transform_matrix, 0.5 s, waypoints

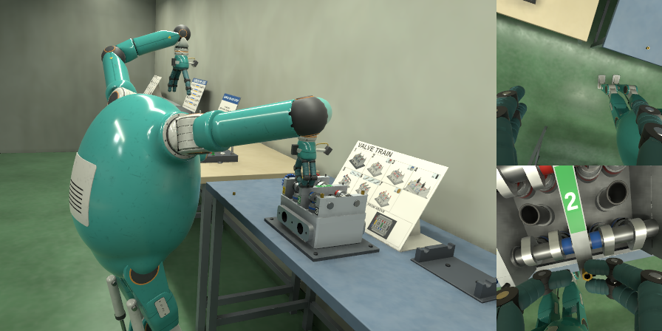R 368 -324 1032, 1 0 -100, -40 -92 0, 13, tips 0 -16 129, 12 13 130, -12 14 130. L 341 429 1254, 0 0 -100, 0 -100 0, 126, tips 0 75 145, 12 -74 147, -12 -74 147. Base. Camera -560 -1203 1400, 61 76 -24, 79 -61 7
right matrix: 0.916 -0.401 0.009 0.368 -0.401 -0.916 0.000 -0.324 0.009 -0.003 -1.000 1.032; gripper: 0.013; thumb: 0.000 -0.016 0.129; index: 0.012 0.013 0.130; middle: -0.012 0.014 0.130
left matrix: 1.000 0.001 -0.001 0.341 0.001 -1.000 -0.001 0.429 -0.001 0.001 -1.000 1.254; gripper: 0.126; thumb: 0.000 0.075 0.145; index: 0.012 -0.074 0.147; middle: -0.012 -0.074 0.147
base: 0.000 0.000 0.000

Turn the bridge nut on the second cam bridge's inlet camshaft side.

right matrix: 0.918 -0.397 0.006 0.377 -0.397 -0.918 -0.003 -0.342 0.006 0.000 -1.000 1.032; gripper: 0.014; index: 0.012 0.015 0.131; middle: -0.012 0.015 0.131
left matrix: 1.000 0.001 0.000 0.337 0.001 -1.000 -0.001 0.429 0.000 0.001 -1.000 1.256
base: 0.000 0.000 -0.001
